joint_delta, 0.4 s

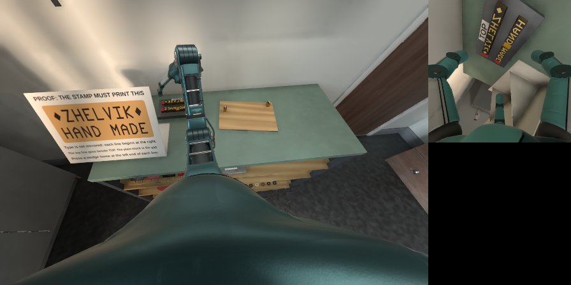R joints -3 51 92 12 -93 -158, 649 114 149, 12 40 -91, -99 9 -9, 120, tips 0 -69 153, 60 35 153, -59 34 153. Torso joints 501. Base. Camera 97 -7 599, 50 -5 -86, -11 -99 0

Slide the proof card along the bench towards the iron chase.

R541488549611409552473t500509500i485492500m516490500
